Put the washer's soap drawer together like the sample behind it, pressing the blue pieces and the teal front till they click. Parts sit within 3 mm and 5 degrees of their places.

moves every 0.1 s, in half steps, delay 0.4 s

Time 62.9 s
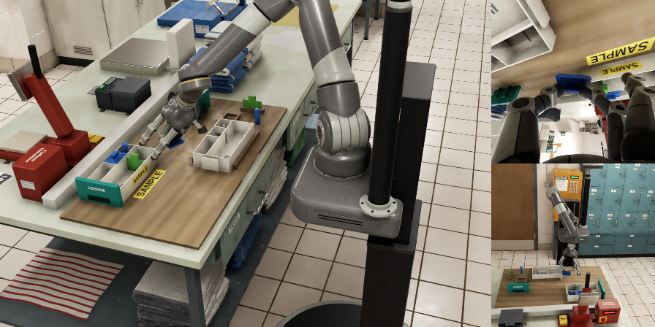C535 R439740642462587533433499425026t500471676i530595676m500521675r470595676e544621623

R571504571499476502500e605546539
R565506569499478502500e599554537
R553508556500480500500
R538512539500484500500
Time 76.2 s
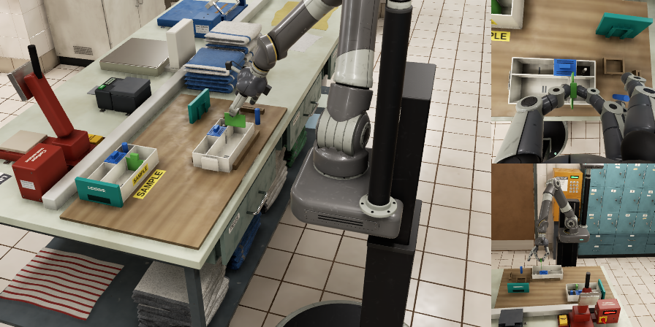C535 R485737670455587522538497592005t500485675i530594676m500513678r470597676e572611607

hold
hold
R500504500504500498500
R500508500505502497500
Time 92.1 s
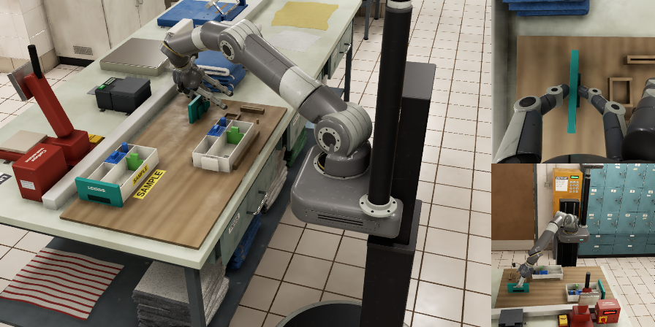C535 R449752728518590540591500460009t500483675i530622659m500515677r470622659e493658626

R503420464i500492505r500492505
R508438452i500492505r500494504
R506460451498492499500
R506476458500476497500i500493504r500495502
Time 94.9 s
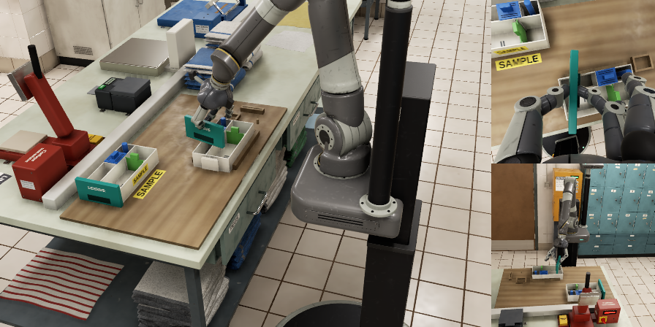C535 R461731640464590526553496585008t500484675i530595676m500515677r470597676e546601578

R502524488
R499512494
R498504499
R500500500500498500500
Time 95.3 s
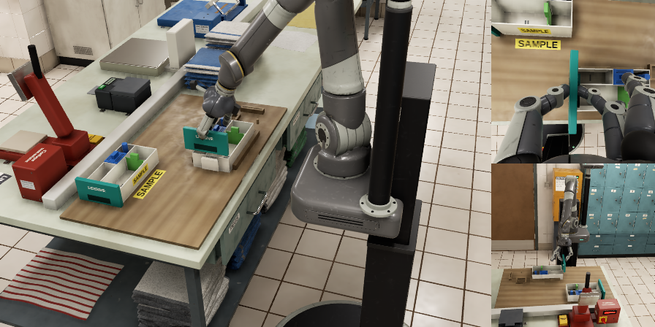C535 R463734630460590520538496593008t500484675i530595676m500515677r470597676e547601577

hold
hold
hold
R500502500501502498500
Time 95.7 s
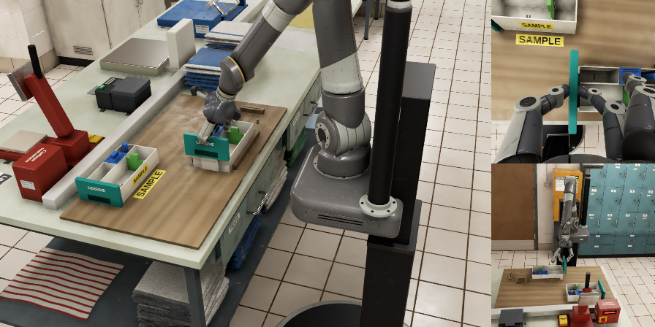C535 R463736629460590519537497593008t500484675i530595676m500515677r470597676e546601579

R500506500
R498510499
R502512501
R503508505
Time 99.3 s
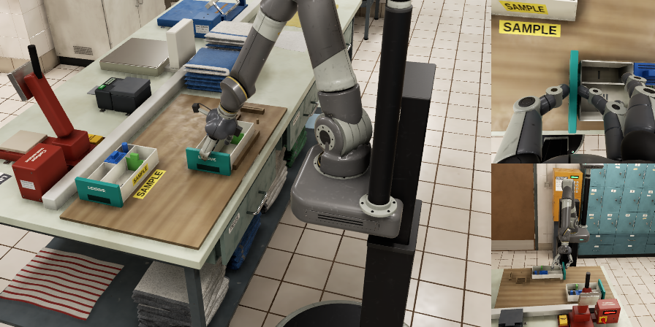C535 R463749630461590520538495593014t500481675i530595676m500518677r470595676e537605588

R527430486t500478501i500514490m500522501r500515489
R520450488t500485500i500512490m500514500r500512490
R512470492i500509493r500508494
R508486496
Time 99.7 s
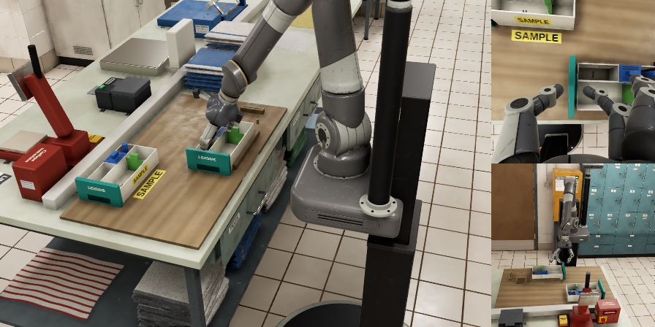C535 R466734629461590521538495592051t500462676i530611667m500537678r470611667e548600574

R506494499i500503498r500502499
hold
hold
Rr500501499
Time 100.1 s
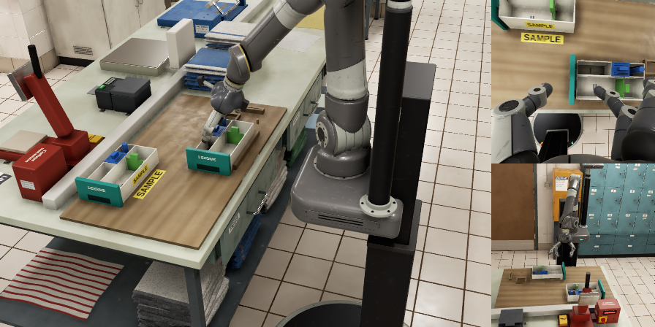C535 R469726627461590520538495592079t500448676i530624658m500550678r470625657e553600563

Rr500502498
hold
hold
hold
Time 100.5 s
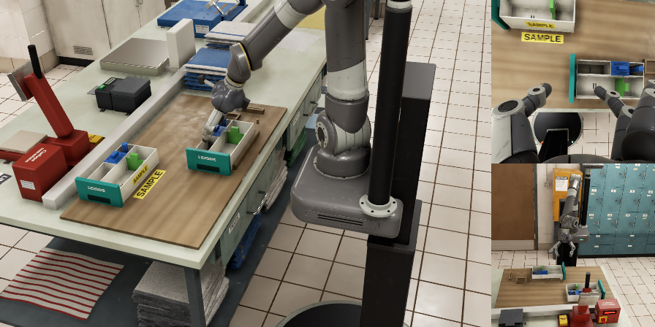C535 R470726627461590520538496593080t500448676i530625657m500551678r470623659e553600563

hold
hold
hold
hold
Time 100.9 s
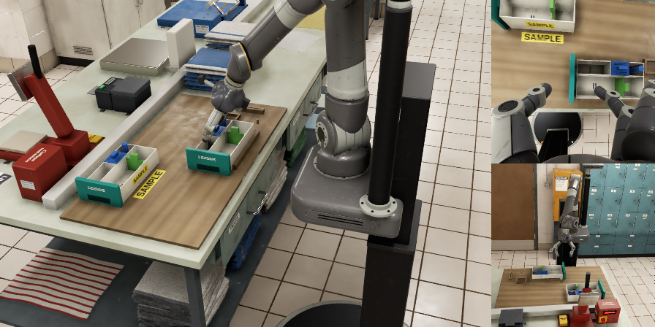C535 R470726627461590520538496593080t500448676i530625657m500551678r470623659e553600563

done
